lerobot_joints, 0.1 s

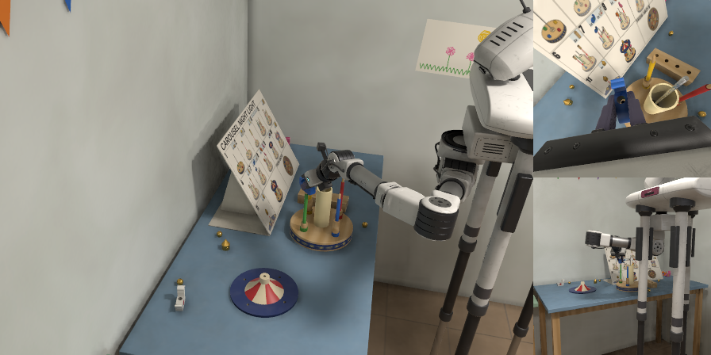R joints -82 98 88 133 89 44 -9, 686 -18 1024, 48 -48 -73, -71 -71 0, 19. Torso joints 679. Base. Camera 508 1432 1912, 18 -84 -51, -97 -23 3
{"j1.pos": -81.5, "j2.pos": 97.5, "j3.pos": 88.1, "j4.pos": 132.8, "j5.pos": 88.9, "j6.pos": 43.8, "j7.pos": -8.8, "grip.pos": 18, "t1.pos": 678.8, "forward.pos": 0.0, "left.pos": 0.0, "turn_left.pos": 0.0}

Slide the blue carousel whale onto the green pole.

{"j1.pos": -81.4, "j2.pos": 96.9, "j3.pos": 89.6, "j4.pos": 133.0, "j5.pos": 90.6, "j6.pos": 43.1, "j7.pos": -9.1, "grip.pos": 0, "t1.pos": 678.8, "forward.pos": 0.0, "left.pos": 0.0, "turn_left.pos": 0.0}
